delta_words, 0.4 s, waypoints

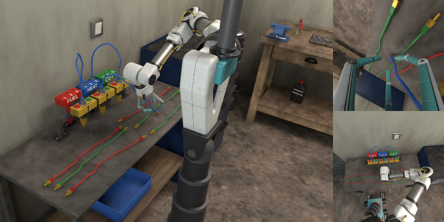R 10 858 1410, 35 83 44, -86 9 50, 48, tips 0 -30 200, 26 15 199, -26 15 200. Base. Camera 929, 4 53 85, 100 -8 0

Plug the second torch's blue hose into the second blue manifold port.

R right 7 down 42 away 27 tipaway 2 open 1t500500500i500500500m500500500 B500500500
